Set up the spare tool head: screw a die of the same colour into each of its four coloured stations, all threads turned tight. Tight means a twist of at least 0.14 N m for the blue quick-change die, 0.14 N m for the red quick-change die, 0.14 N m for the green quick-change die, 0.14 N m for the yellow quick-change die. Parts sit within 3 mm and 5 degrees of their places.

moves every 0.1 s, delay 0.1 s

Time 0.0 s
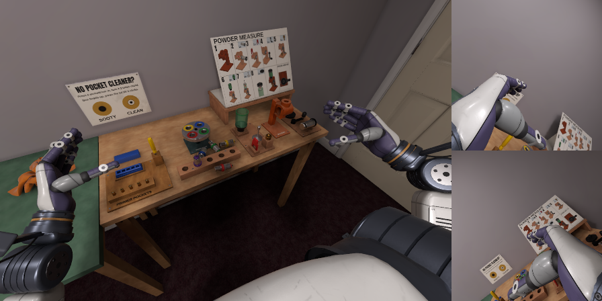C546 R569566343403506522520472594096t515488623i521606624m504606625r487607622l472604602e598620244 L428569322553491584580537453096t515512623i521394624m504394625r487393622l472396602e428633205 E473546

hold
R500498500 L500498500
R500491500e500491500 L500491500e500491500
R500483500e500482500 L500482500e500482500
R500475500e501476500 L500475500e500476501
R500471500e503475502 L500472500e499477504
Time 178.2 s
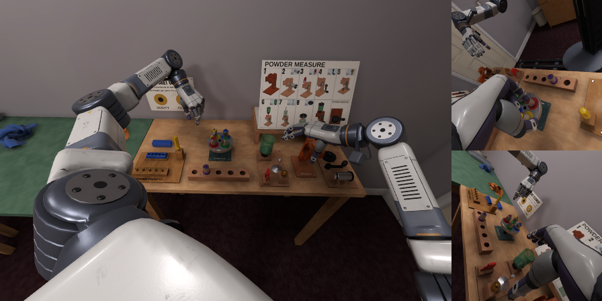C547 R562605356474594522429466562096t515488623i521606624m504606625r487607622l472604602e596592255 L466610403504600499425503566022t515479624i515428625m506456573r490459564l478460557e424565348 E542547

L482486506496487497500r500500502l500500502
L491493504498493499500l500500502
Lr500501501
L500500500
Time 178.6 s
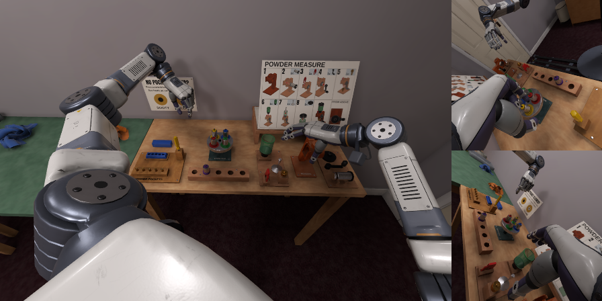C547 R562605356474594522429466562096t515488623i521606624m504606625r487607622l472604602e596592255 L460604405508600495415509552022t515479624i515428625m506457574r490459566l478461559e420562346 E542547

hold
hold
hold
hold
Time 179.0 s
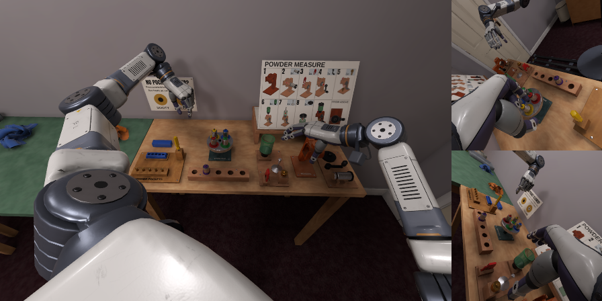C546 R562605356474594522429466562096t515488623i521606624m504606625r487607622l472604602e596592255 L460604405507600495415509552022t515479624i515428625m506457574r490459566l478461559e420562346 E542547

hold
hold
hold
hold
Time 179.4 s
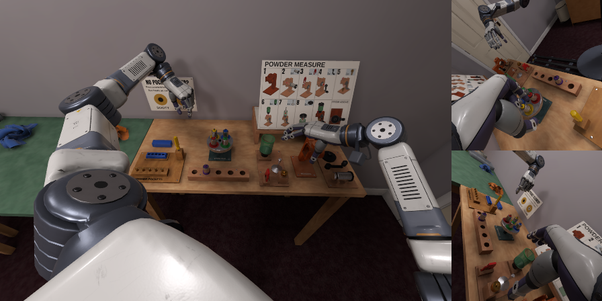C547 R562605356474594522429466562096t515488623i521606624m504606625r487607622l472604602e596592255 L460605405507600495415509552022t515479624i515428625m506457574r490459566l478461559e420562346 E542547

done
